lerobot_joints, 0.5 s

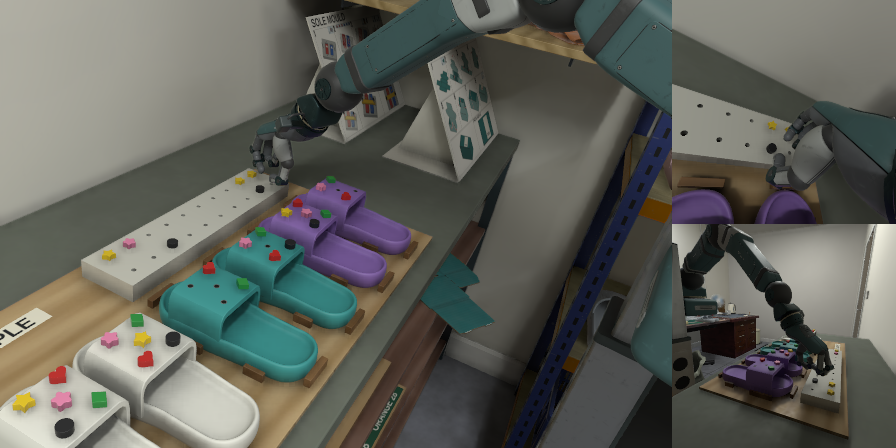R joints 100 62 70 11 10, -44 -715 63, 10 -2 -99, -30 -95 -1, 14, tips 17 26 106, 17 67 108, 7 44 74. Torso joints 705. Base. Camera 680 -155 518, -76 -42 -50, -56 81 16
{"j1.pos": 99.9, "j2.pos": 61.6, "j3.pos": 70.1, "j4.pos": 11.5, "j5.pos": 9.7, "grip.pos": 14, "thumb_x.pos": 17.3, "thumb_y.pos": 26.4, "thumb_z.pos": 106.4, "index_x.pos": 17.3, "index_y.pos": 67.0, "index_z.pos": 107.8, "middle_x.pos": 6.6, "middle_y.pos": 43.7, "middle_z.pos": 73.8, "t1.pos": 705.3, "forward.pos": 0.0, "left.pos": 0.0, "turn_left.pos": 0.0}

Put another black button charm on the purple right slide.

{"j1.pos": 99.2, "j2.pos": 64.9, "j3.pos": 67.4, "j4.pos": 9.7, "j5.pos": 3.5, "grip.pos": 15, "thumb_x.pos": 17.3, "thumb_y.pos": 26.5, "thumb_z.pos": 106.4, "index_x.pos": 17.3, "index_y.pos": 66.8, "index_z.pos": 107.7, "middle_x.pos": 6.6, "middle_y.pos": 43.7, "middle_z.pos": 73.9, "t1.pos": 705.3, "forward.pos": 0.0, "left.pos": 0.0, "turn_left.pos": 0.0}
